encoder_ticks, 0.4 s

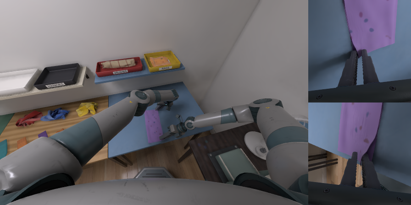R joints 63 39 -120 104 93 -16 37, 402 -61 24, -11 67 -73, 12 -72 -68, 12. L joints 65 -18 -117 30 72 -76 -112, 669 -31 23, 15 41 -90, -14 91 39, 12. Torso joints 869. Base. Head 0 52. Camera 132 -3 807, 62 0 -79, 0 -100 0
2763,2495,685,3229,3109,1865,2471,12,2791,1843,713,2394,2865,1181,772,12,869,0,0,2048,2047,2636

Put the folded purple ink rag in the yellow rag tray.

2772,2491,682,3236,3102,1861,2485,17,2795,1848,714,2407,2865,1177,777,17,869,0,0,2048,2047,2635
